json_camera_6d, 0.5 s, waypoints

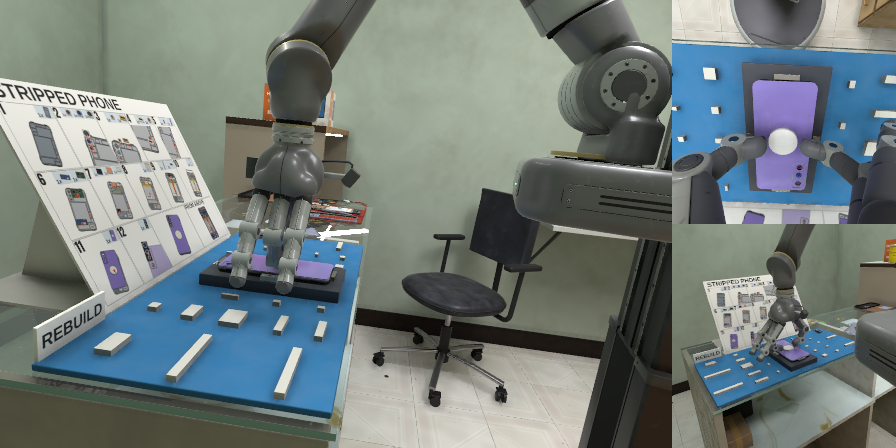R -81 56 644, -10 97 21, -12 20 -97, 39, tips 0 -32 157, 30 122 159, 0 30 160, -30 119 161. Base. Camera 240, 10 -97 -21
{"arm": {"position": [-0.081, 0.056, 0.644], "rotation": [0.988, 0.123, -0.092, -0.116, 0.200, -0.973], "gripper": 0.039, "thumb": [0.000, -0.032, 0.157], "index": [0.030, 0.122, 0.159], "middle": [0.000, 0.030, 0.160], "ring": [-0.030, 0.119, 0.161]}, "base": [0.000, 0.000, 0.000]}

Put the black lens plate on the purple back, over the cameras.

{"arm": {"position": [-0.082, 0.048, 0.647], "rotation": [0.988, 0.123, -0.092, -0.116, 0.200, -0.973], "gripper": 0.040, "thumb": [0.000, -0.032, 0.158], "index": [0.030, 0.124, 0.157], "middle": [0.000, 0.031, 0.160], "ring": [-0.030, 0.124, 0.157]}, "base": [0.000, 0.000, 0.000]}
